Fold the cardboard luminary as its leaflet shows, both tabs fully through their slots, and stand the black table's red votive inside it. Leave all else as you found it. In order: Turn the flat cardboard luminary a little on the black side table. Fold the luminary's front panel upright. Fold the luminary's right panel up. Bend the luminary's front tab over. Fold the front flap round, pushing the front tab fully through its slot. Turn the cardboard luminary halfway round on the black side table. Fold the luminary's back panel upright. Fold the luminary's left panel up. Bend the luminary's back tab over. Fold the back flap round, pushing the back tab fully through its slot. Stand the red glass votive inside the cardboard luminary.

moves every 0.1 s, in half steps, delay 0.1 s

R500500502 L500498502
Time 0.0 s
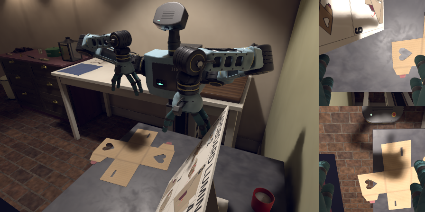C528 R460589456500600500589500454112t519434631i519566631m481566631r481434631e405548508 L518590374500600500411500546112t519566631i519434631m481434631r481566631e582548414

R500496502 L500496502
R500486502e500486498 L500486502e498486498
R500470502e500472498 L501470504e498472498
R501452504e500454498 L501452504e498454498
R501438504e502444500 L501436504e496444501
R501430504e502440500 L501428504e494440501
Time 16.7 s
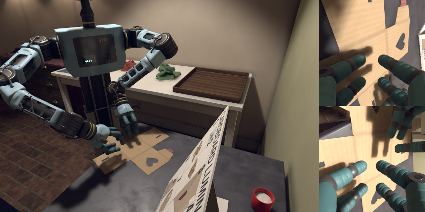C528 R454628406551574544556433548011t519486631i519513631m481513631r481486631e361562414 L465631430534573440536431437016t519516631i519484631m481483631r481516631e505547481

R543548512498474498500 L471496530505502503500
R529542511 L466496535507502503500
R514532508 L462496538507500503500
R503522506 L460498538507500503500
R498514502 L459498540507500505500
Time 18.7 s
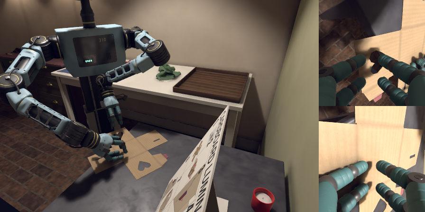C528 R455638405554574540559433545010t518487631i519513631m481513631r481487631e362567415 L443632452527583451539444427016t519516631i519484631m481483631r481516631e496554477

hold
hold
Rt500494502
hold
Rt501494502r500494502 L498502500
R498504502500496500500 L492508501498496498500
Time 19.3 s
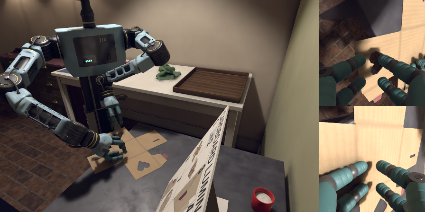C528 R455638405554574539560433544011t518487631i519513631m481513631r481487631e362567415 L443632452527583451539444427016t519516631i519484631m481483631r481516631e496554477

R498504502500492500500t501493502r500493502 L484518503493492497500
R498504502500488500500 L478530502488486492500
R498504502500486500500 L474542501484484491500
R498504502500484500500 L479544498482486489500
R498504502500484500500 L487542496484490491500
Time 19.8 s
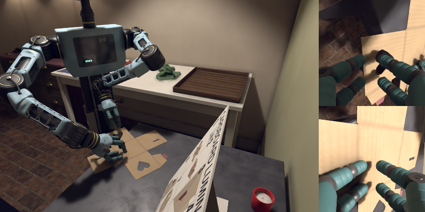C528 R455638405552574543557433547011t519486631i519513631m481513631r481486631e363567415 L440637452533579448542438433016t519516631i519484631m481483631r481516631e490558475

Rt499494502 L500528488
L509514482
L514492479502500502500
L515474481507500507500
L515460483514500512500
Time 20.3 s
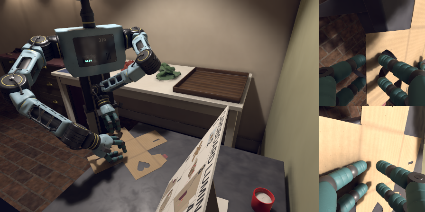C528 R454638405549574546554433551012t519486631i519513631m481513631r481486631e366568415 L440641449537575446542434437016t519516631i519484631m481483631r481516631e485563474

Rr500495502 L515450483517500513500
L516440479519500513500e551446511
L518432476519500513500
L521430472517502515500
L525432469516504519500
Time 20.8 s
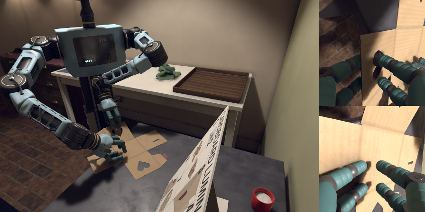C528 R454638405549574546554433551012t519486631i519513631m481513631r481486631e366568415 L443631445531584455547445431016t519516631i519484631m481483631r481516631e494555475

L531438460517506525500
L537444450520508531500
L542452443521508537500
L544462441524506540500
L542472443526504540500
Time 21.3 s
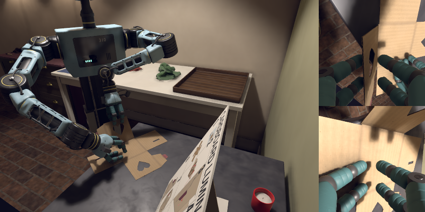C528 R454638405549574546554433551011t519486631i519513631m481513631r481486631e365568415 L448620437513593466552464422016t519516631i519484631m481483631r481516631e507547483

Rr500495501 L539480448528504540500
L531488458527504538500m500501499
L523492469525502536500
L515496481517502525500
hold
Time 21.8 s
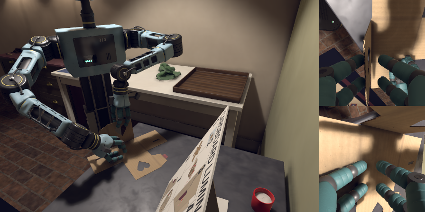C528 R454638405549574546554433551011t519486631i519513631m481513631r481486631e365568415 L454617428488598483556493417016t519516631i519484631m481484631r481516631e514548489

L504498497503500507500
Lm500501500
hold
Rr500496502
Rt499495501 Lt500495500i500505500m500505500r500494500
hold
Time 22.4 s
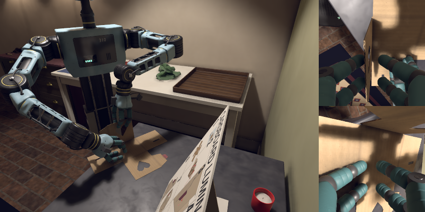C528 R454638405549574546554433551011t519486631i519513631m481513631r481486631e366568415 L454617428484598486556498417016t519516631i519484631m481484631r481516631e515550490

Lt500495500i500505500m500505500r500494500
Lt500494500i500505500m500505500r500494500
Lt500495500i500505500m500505500r500494500
Lt500494500i500505500m500505500r500494500
Rr500495501 Li500505500m500505500
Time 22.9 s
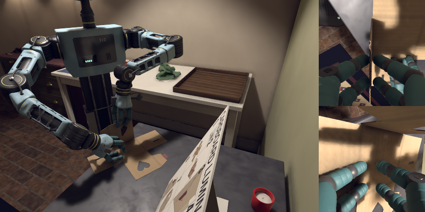C528 R454638405549574546554433551011t518486631i519513631m481513631r481486631e365568415 L454617428484598486556498417002t519508631i519490631m481490631r481508631e515550490

Rt500495502 Lt500497499i500505498m500505498r500495498
Lt500490495i500516492m500515492r500485492
Lt500484490i500525485m500525485r500475484
Lt500482489i500527483m500527483r500473482
R500494502 L500502502
R498484502t501494501e499486496 L500506502
R494472499t501495501 L500510502500500498500
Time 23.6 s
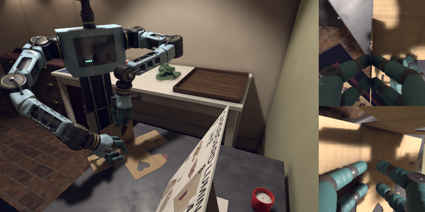C528 R454638405549574546554433551011t518486631i519513631m481513631r481486631e366568415 L454617428484598486556498417000t519505630i519493631m481493631r481505631e515550490

R487464496r500499501 L500512502
R468472494502504498500t500503499r500503499 L499512504
R448486492505510495500t500504499
R422500488508516490500t500504499r500503499
R401508484512520486500 L500512502502500500500
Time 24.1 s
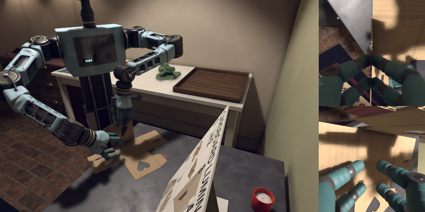C528 R451633405551574545554432549014t519483632i519513631m481513631r481484632e360565414 L454617428484598486556497417000t519505630i519493631m481493630r481504631e515549490

R387510483513520483500
R381512482515518481500r500501500e395510528
R384512481516514479500e414510529
R390512480516508479500
R407512481515504481500
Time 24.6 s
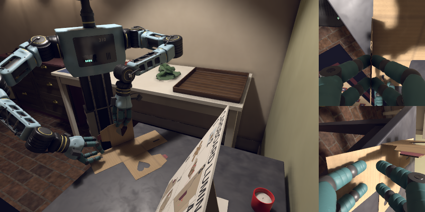C528 R431634401563564544552423537012t519485631i519513631m481513631r481486631e340567419 L454617428484598486556497417000t519505630i519493631m481493630r481504630e515550490

R424510484513502483500
R451506489508500488500
hold
hold
hold
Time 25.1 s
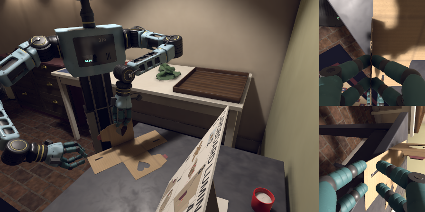C528 R417636398571553547544415530012t519485631i519513631m481513631r481486631e334569422 L454617428484598486556497417000t519505630i519493631m481493630r481504630e515550490

hold
hold
hold
hold
R500502500
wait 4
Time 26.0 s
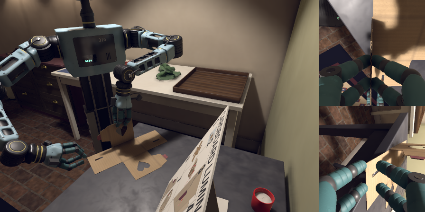C528 R416636398571553547544415530012t519485631i519513631m481513631r481486631e334569422 L454617428484598486556497417000t519505630i519493631m481493630r481504630e515550490

R498506502503500495500
R496514503506500491500 Lt500484491i500526483r500475484
R492526501511502484500
R490538502514502479500e529556515
R493550503518502474500e546574520
R498558509517502472500e563584523 L502512502
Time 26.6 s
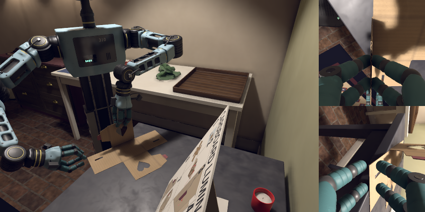C528 R415639398574546549538411526012t519485631i519513631m481513631r481486631e336573423 L454617428484598486556497417000t519505630i519493630m481493630r481505631e515550490

R505560513518502474500e576578524 L502512502502500500500
R514554518515502481500e578566524
R518534519510500488500e554546518 L502512502
R519510517503500495500e517522513 L502512502502500502500
R512484512495500507500e465496507
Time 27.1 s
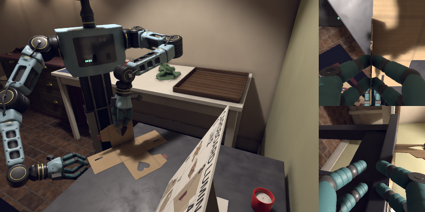C528 R416649400580528553524404516012t519485631i519513631m481513631r481486631e349587427 L454617427484598486556497417000t518505630i519493630m481493630r481505631e515550490

R507460505487500519500e429474503
R505442503479500530500
R507428505475500537500
R514420512471500542500
R521420516471500542500
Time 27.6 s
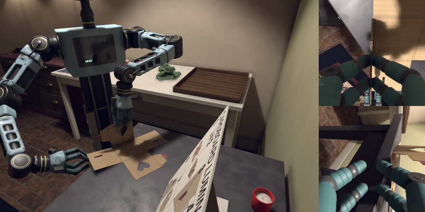C528 R418643401576542550535409523012t519485631i519513631m481513631r481486631e337582428 L454617427483598487556498417000t518505630i519493630m481493630r481505631e515550490

R529428523471500542500m500501500
R535440526471498540500
R537460522474486533500
R536476518479474526500
R533486514482462522500
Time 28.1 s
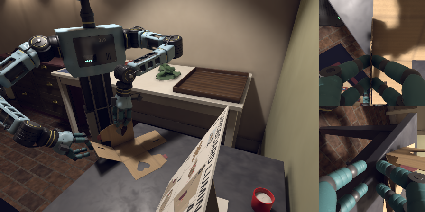C528 R423631405560570540557428539012t519485631i519513631m481513631r481486631e330570425 L454617427483598487556498417000t518505630i519493630m481493630r481505631e515550490

R533492512485458519500m500501500e567492469
R538494515488456512500
R541498521493460507500
R536498520496480503500
R529498513498500502500
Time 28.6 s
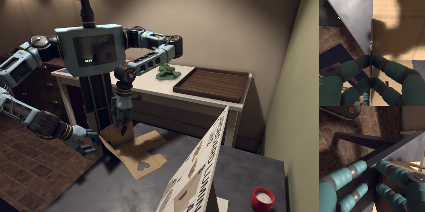C528 R429629407540579546552439560012t519485631i519513631m481514631r481486631e342569419 L454617427483598487556498417000t518505630i519493630m481493630r481505631e515550490

R520500500500498500500
R517500491500484500500
R517500484500480500500
R517500481
R517500483500504500500
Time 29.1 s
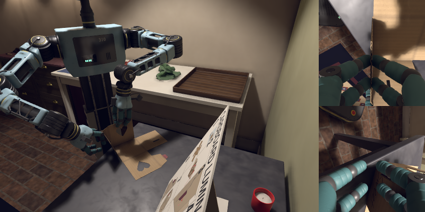C528 R433629407536580549547440564012t519485631i519514631m481514631r481486631e348570418 L454617427483598487556498417000t518505630i519493630m481493630r481505631e515550490

R513498485500522500500m500499500
R511498492500530500500
R509500496500532500500
R506500499500530500500
R506500501500530500500i500501500
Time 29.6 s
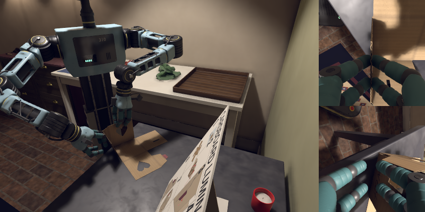C528 R436629405540580545553440559012t519485631i519513631m481514631r481486631e349571418 L454617427483598487556498417000t518505630i519493630m481493630r481505631e515550490

R505500503500530500500
R503500506500528500500i500502500
R501500508500528500500e472492503
R502500510500526500500
R504500509500520500500
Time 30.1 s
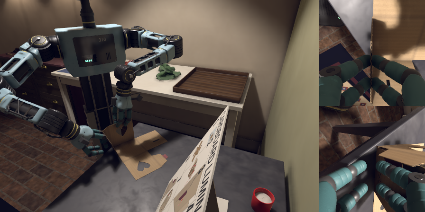C528 R436629405548580536564440548012t519485631i519513631m481514631r481486631e343571419 L454617427483598487556498417000t518505630i519493630m481493630r481505631e515550490

R508498511500512500500i500502501
hold
hold
R502500500500492500500
R499500496500482500500
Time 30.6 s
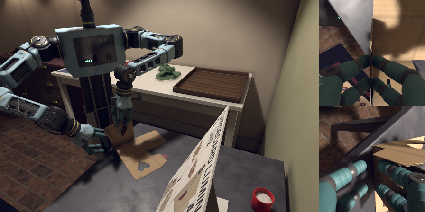C528 R437629406551580532568440542013t519485631i519515631m481514631r481486631e341570419 L454617427483598487556498417000t518505630i519493630m481493630r481505631e515550490

R496500491500476500500
R494500489500472500500
R494500491500470500500i500499500 Lt500485492m500526483
R495500493500470500500
R497500494500470500500
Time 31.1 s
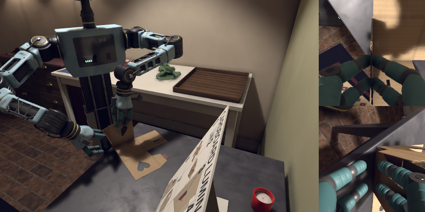C528 R436629404546580539561440551014t519485631i519515631m481514631r481486631e345570418 L454617427483598487556498417000t518505630i519493630m481493630r481505631e515550490

R497500496500470500500
R494498501498466500500
R491498506498464500500
R487498515500472500500
R486500523
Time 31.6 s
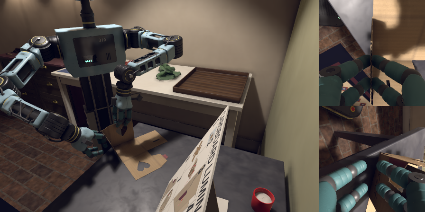C528 R435629404537580548549440563013t519485631i519514631m481514631r481486631e351571417 L454617427483598487556498417000t518505630i519493630m481493630r481505631e515550490

R489500530500496502500
R496500533500504502500
R504500532500514500500
R510500529500520500500
R510500520500518500500
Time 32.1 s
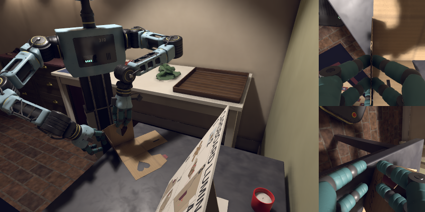C528 R433629409535580549546440565013t519485631i519514631m481514631r481486631e348571418 L454617427483598487556498417000t518505630i519494630m481493630r481505631e515550490

R506500511500512500500
hold
hold
hold
R508500500500492500500e517494495
